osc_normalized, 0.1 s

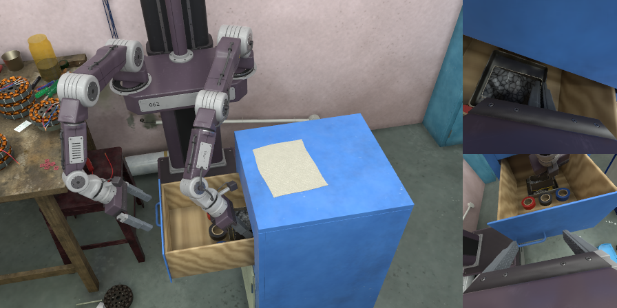R 462 -182 104, 0 65 -76, 100 0 0, 110. L 563 128 42, 18 56 -80, 98 -1 22, 3. Camera 1362 4 1207, -71 8 -70, 16 99 -5

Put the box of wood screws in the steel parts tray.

[0.000, 0.000, 0.000, 0.000, 0.000, 0.000, -1.00, -0.003, 0.003, -0.005, -0.005, -0.018, -0.002, 0.41]
